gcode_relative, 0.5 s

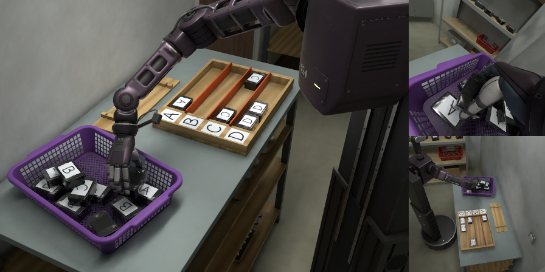R 469 -197 101, -16 12 -98, 53 85 1, 80, tips 13 -10 104, 18 83 106, 3 82 105, -11 82 102, -24 79 90. Base. Camera 516 708 924, -20 -77 -61, -97 25 1

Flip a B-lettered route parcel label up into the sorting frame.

G91 G1 X0.1 Y-0.2 Z1.2 A0.0 B-0.1 C-0.1 S64.9
